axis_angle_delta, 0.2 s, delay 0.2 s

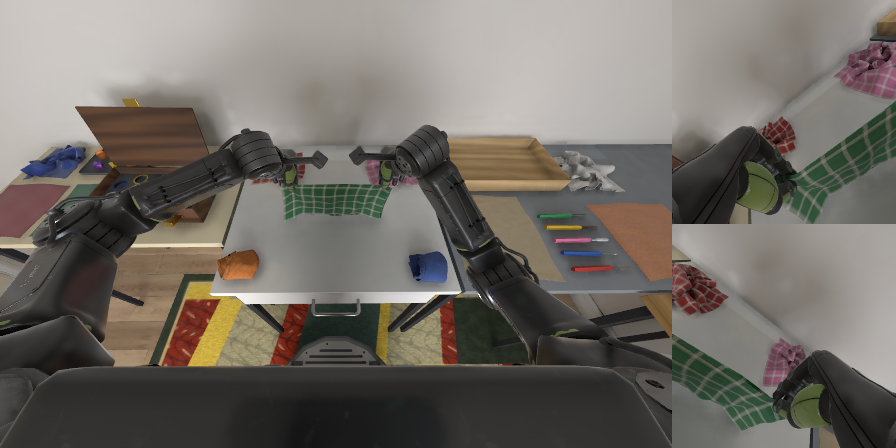R 520 -127 942, 8 0 -100, 100 -1 8, 0, tips 15 41 125, 21 52 126, 4 50 126, -13 46 122, -28 49 109. L 522 115 934, 8 0 -100, -100 1 -8, 0, tips 15 -35 124, 22 -47 125, 4 -46 125, -13 -47 122, -28 -49 109. Base. Head 0 55. Camera 95 0 1362, 57 0 -82, 0 -100 0

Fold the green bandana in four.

right position: 0.0 0.0 0.0; thumb: 0.2 1.9 -0.7; index: -0.1 -1.1 -0.4; middle: 0.0 -0.6 -0.3; ring: 0.0 0.1 0.0; little: 0.0 0.0 0.0
left position: 0.0 0.0 0.0; gripper: 0.0; thumb: 0.1 -1.5 -0.5; index: -0.2 1.0 -0.4; middle: 0.0 0.4 -0.2; ring: 0.0 -0.1 0.0; little: 0.0 -0.1 0.0
head: -0.2 0.0
